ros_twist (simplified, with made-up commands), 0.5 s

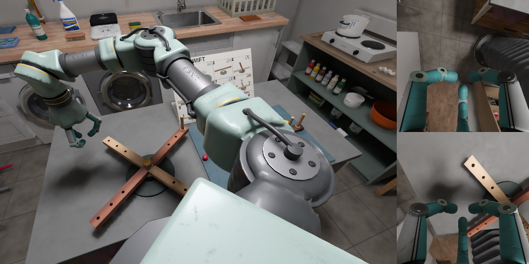R 586 -232 165, -1 0 -100, -98 -19 1, 23, tips 0 -20 133, 17 10 132, -17 10 132. L 382 319 294, 0 0 -100, 3 -100 0, 22, tips 0 19 133, 17 -10 133, -16 -9 133. Base. Head -60 47. Camera 67 -68 633, 34 -59 -73, -86 -50 0

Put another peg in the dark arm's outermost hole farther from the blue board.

right_twist: {linear: {x: -0.010, y: -0.008, z: 0.021}, angular: {x: 0.00, y: 0.00, z: 0.00}}
right_gripper: {position: 0.015}
right_thumb: {thumb_x: 0.000, thumb_y: 0.008, thumb_z: -0.004}
right_index: {index_x: -0.008, index_y: -0.006, index_z: -0.004}
right_middle: {middle_x: 0.010, middle_y: -0.004, middle_z: -0.004}
left_twist: {linear: {x: 0.000, y: 0.000, z: 0.000}, angular: {x: 0.00, y: 0.00, z: 0.00}}
left_gripper: {position: 0.022}
left_thumb: {thumb_x: 0.000, thumb_y: 0.000, thumb_z: 0.000}
left_index: {index_x: 0.000, index_y: 0.000, index_z: 0.000}
left_middle: {middle_x: 0.000, middle_y: 0.000, middle_z: 0.000}
cmd_vel: {linear: {x: 0.000, y: 0.000}, angular: {z: 0.000}}
head: {pan: 0.00, tilt: 0.00}
